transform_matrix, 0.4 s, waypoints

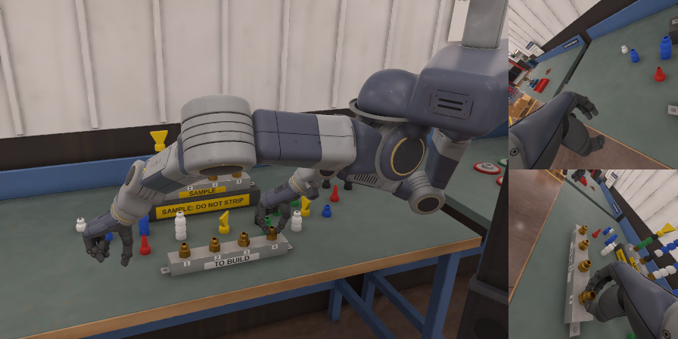R 446 45 923, 8 1 -100, 80 60 7, 13, tips 13 30 124, 24 57 125, 5 58 125, -11 43 56, -22 42 51. L 537 461 993, 0 0 -100, -94 -34 0, 38, tips 15 -20 124, 23 -74 125, 6 -73 125, -10 -40 66, -21 -39 60. Base. Camera -220 866 1555, 61 -68 -40, -74 -67 2
right matrix: -0.601 0.795 0.079 0.446 0.798 0.602 0.013 0.045 -0.037 0.071 -0.997 0.923; gripper: 0.013; thumb: 0.013 0.030 0.124; index: 0.024 0.057 0.125; middle: 0.005 0.058 0.125; ring: -0.011 0.043 0.056; little: -0.022 0.042 0.051
left matrix: 0.343 -0.939 0.005 0.537 -0.939 -0.343 -0.001 0.461 0.003 -0.004 -1.000 0.993; gripper: 0.038; thumb: 0.015 -0.020 0.124; index: 0.023 -0.074 0.125; middle: 0.006 -0.073 0.125; ring: -0.010 -0.040 0.066; little: -0.021 -0.039 0.060
base: 0.000 0.000 0.000

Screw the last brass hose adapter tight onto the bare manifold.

right matrix: 0.198 0.978 0.069 0.448 0.980 -0.194 -0.052 0.042 -0.038 0.078 -0.996 0.920; gripper: 0.000; thumb: 0.016 0.048 0.118; index: 0.022 0.050 0.123; middle: 0.005 0.045 0.118; little: -0.022 0.041 0.051
left matrix: 0.343 -0.939 0.004 0.538 -0.939 -0.343 -0.001 0.461 0.002 -0.004 -1.000 0.992; gripper: 0.039; thumb: 0.016 -0.020 0.124
